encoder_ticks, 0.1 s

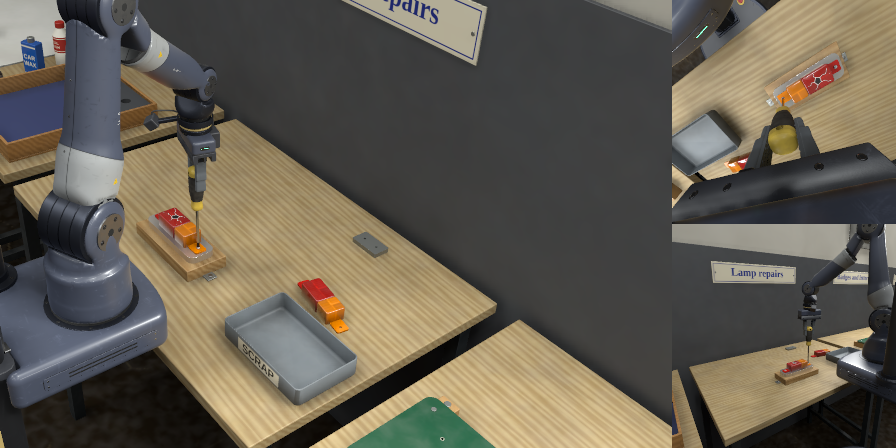R joints -24 19 109 0 52 39, 369 140 224, 1 0 -100, 25 97 0, 31. Torso joints 589. Base. Camera -383 -1091 1136, 56 60 -57, 76 -64 8
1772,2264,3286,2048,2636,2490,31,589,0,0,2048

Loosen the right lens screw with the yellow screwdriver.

1771,2266,3290,2051,2631,2154,22,588,0,0,2048
